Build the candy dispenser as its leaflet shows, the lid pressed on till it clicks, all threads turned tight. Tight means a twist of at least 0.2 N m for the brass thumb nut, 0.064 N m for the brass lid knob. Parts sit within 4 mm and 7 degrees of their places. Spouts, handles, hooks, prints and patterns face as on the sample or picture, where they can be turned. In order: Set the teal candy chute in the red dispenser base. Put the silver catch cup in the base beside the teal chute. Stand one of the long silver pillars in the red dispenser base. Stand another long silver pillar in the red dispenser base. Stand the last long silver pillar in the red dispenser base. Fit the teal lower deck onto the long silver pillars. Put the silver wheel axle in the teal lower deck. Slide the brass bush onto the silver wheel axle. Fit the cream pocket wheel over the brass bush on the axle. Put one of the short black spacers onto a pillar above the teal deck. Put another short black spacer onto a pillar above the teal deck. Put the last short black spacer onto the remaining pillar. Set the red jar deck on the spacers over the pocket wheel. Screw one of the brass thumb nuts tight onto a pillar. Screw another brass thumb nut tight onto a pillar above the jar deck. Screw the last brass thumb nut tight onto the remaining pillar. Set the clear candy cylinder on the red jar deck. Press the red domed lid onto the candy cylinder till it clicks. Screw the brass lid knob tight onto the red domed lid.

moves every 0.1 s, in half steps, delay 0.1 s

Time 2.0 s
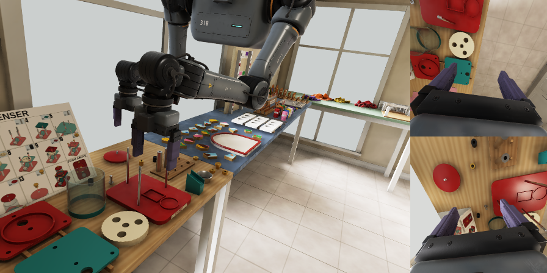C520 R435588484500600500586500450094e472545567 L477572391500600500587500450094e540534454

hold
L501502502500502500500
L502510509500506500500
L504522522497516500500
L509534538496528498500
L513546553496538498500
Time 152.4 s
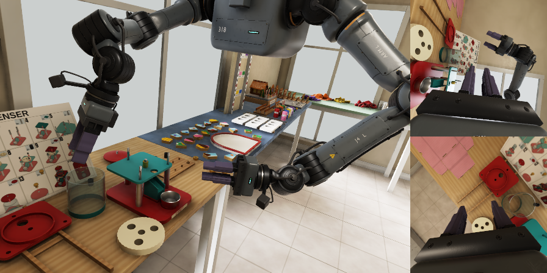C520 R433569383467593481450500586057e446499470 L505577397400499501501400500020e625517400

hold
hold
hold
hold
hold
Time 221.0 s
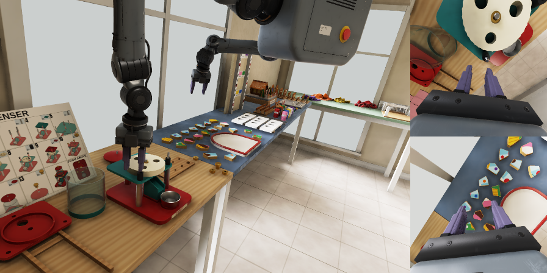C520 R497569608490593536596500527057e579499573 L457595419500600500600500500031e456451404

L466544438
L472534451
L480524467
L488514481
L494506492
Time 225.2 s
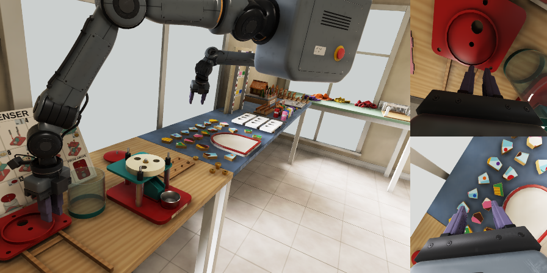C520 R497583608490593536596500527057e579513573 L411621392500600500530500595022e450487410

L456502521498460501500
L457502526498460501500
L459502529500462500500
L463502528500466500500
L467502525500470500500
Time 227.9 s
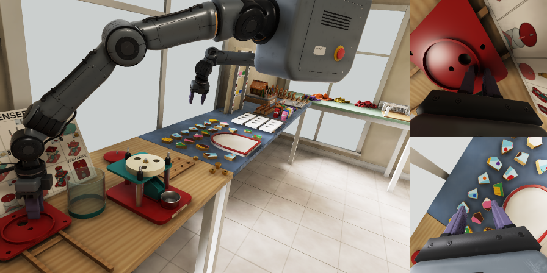C520 R497583608490593536596500527057e579513573 L393631404500600500475500597017e449507422

hold
hold
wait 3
L501496502
L501488502
L499478498
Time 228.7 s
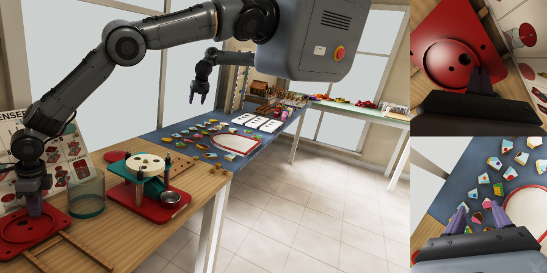C520 R497583608490593536596500527057e579513573 L393631404500600500475500597005e449507421

L496470495
L499472498
L500480500
hold
hold
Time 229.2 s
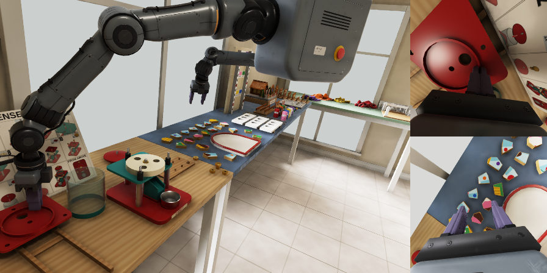C520 R497583608490593536596500527057e579513573 L393625404500600501475499597005e448500419

L500500500497500500500
hold
hold
L499498498
hold
hold
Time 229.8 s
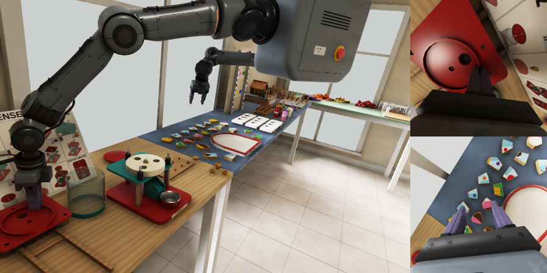C520 R497583608490593536596500527057e579513573 L393625404500600500475500597005e448500419

L500488500
L500476500
L499454498
L499436498
L499414498
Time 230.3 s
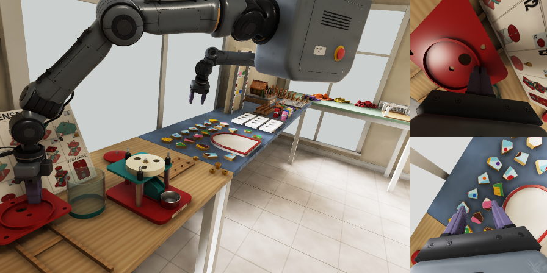C520 R497583608490593536596500527057e579513573 L394618404500600499475500597005e448494416

L505402504
L518402517e530428450
L533410533
L553430550502498499500
L566450563
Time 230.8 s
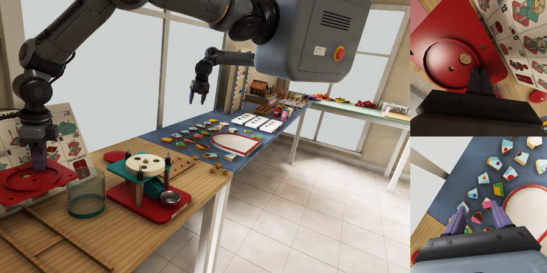C520 R497583608490593536596500527057e579514573 L399593409499600499475500597005e454474404

L573472573
L576484573
L577494572
L577500575e508500491
L577504575499498498500
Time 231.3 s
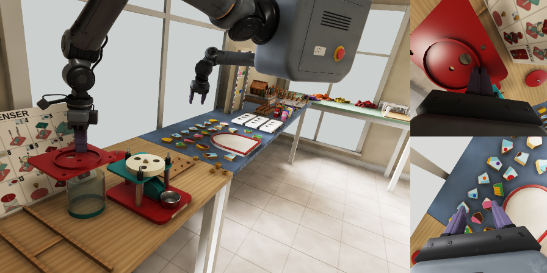C520 R497583608490593536596500527057e579513573 L420588428499600500474500597005e461464397

L577504575
L576504573
L576504573
L576504573
L573504570
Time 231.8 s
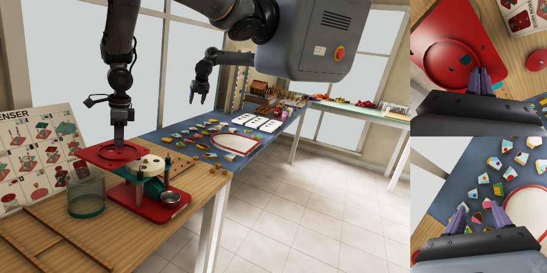C520 R497583608490593536596500527057e579513573 L441589448500600499473501596005e460467398

L563502560
L550502550
L535502533498500501500
L520500520
L509500508
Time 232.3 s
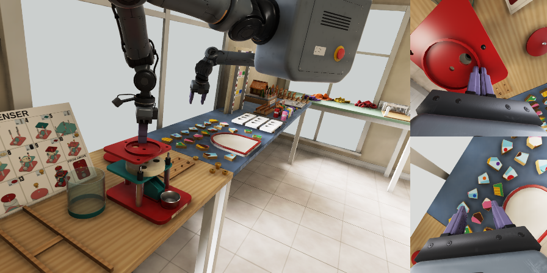C520 R497583608490593536596500527057e579513573 L455590462499600499473501596005e454473404

L501498502
hold
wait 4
L500502500
L500506500
L501508502
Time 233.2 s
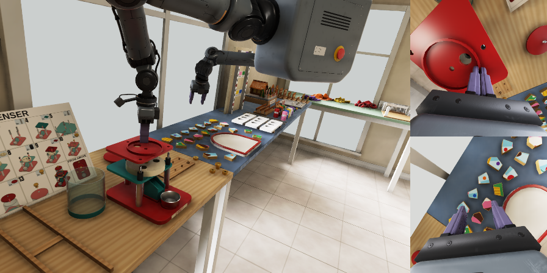C520 R497583608490593536596500527057e579513573 L456590463499600499473501596005e453474405

L501508502
L501508502
L500506500
L500506500
L500508500
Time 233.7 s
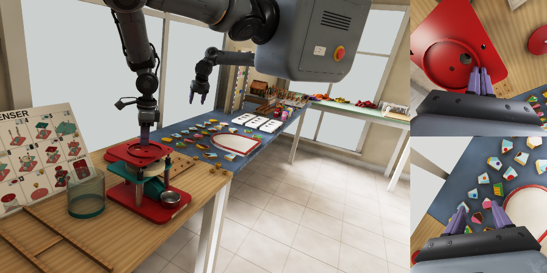C520 R497583608490593536596500527057e579513573 L456593463499600499473501596005e452476406

L500508500
L500508500
L500508500
L500508500
L499508498
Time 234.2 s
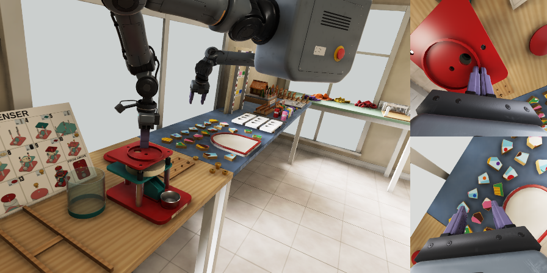C520 R497583608490593536596500527057e579513573 L456595463499600499473501596005e452477407

L499508498
L500508500
L500508500
L500508500
L500508500
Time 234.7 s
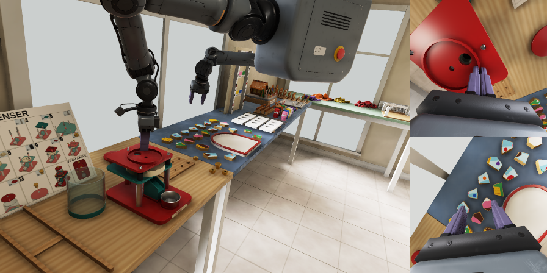C520 R497583608490593536596500527057e579513573 L456598463499600499473501596005e451478408

L500506500
hold
hold
L497502500500498500517
hold
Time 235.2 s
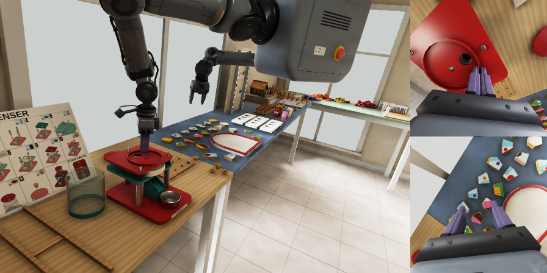C520 R497583608490593536596500527057e579513573 L456599463500600499473501596005e451479409

hold
hold
hold
L498502507501500502500
hold
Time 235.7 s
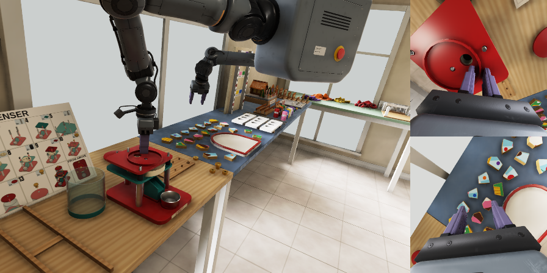C520 R497584608490593536596500527057e579513573 L456599462500600499473501596021e451479409

hold
R500498500
R500488500e498488501 L500492503e502494499
R500472503e498472501 L500476503e500478497
R498458501e500462500 L500460500e502464496
R500454500e500458500 L502452499e502456496
